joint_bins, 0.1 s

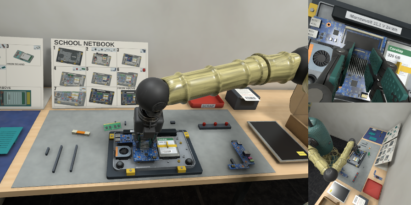R joints 97 33 81 124 -107 -88 106, 634 -13 65, 34 -8 -94, -24 -97 0, 29. Torso joints 544. Camera 135 186 540, 78 -35 -52, -36 -93 8

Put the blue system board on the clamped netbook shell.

128 128 127 128 127 129 128 42 128
